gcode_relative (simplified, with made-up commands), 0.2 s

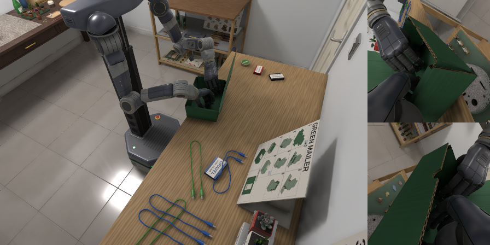R 509 -85 19, 47 3 -88, -9 100 -1, 26, tips 14 26 125, 20 65 124, 4 69 125, -13 70 122, -27 73 109. L 494 63 25, 45 10 -89, -21 98 0, 52, tips 16 -18 125, 21 -89 126, 4 -81 125, -13 -74 122, -27 -83 111. Base. Camera 810 -815 848, -33 54 -77, 88 47 -5

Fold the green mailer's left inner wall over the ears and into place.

T1 G91 G1 X0.0 Y0.0 Z0.0 A0.0 B0.0 C0.0 S29.2
T2 G91 G1 X-0.8 Y2.5 Z0.2 A0.0 B0.0 C0.0 S48.2
T2 M100 (thumb) -0.9 -2.3 0.0
T2 M100 (index) 0.2 -1.4 0.0
T2 M100 (ring) 0.9 -3.0 0.1
